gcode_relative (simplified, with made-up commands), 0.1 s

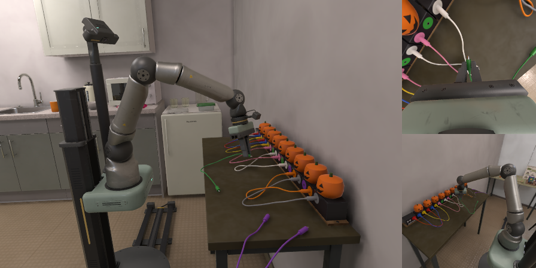R 583 -88 76, 18 -18 -97, -70 -71 0, 10. Base. Camera 402 -1018 418, 0 97 -26, 100 -1 -5

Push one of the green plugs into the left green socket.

G91 G1 X10.9 Y16.3 Z-0.2 A-0.4 B-0.3 C5.8 S0.0
